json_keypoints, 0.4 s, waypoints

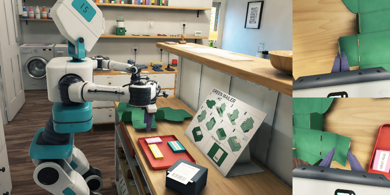R 437 -42 836, 1 31 -95, 0 -95 -31, 55. L 439 355 818, 0 0 -100, 0 -100 0, 2. Base. Camera 132 -1316 1400, 22 93 -29, 98 -22 3
{"right": {"points": [435.9, -79.6, 950.5, 436.9, -7.0, 847.9, 436.8, -77.9, 824.9]}, "left": {"points": [438.5, 355.3, 938.3, 438.6, 343.9, 818.3, 438.7, 366.3, 818.2]}, "base": [0.0, 0.0, 0.000]}

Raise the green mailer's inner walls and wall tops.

{"right": {"points": [435.8, -65.1, 977.8, 436.6, 16.7, 882.4, 436.4, -51.4, 852.9]}, "left": {"points": [438.6, 354.5, 937.1, 438.6, 344.6, 817.1, 438.7, 364.6, 817.1]}}
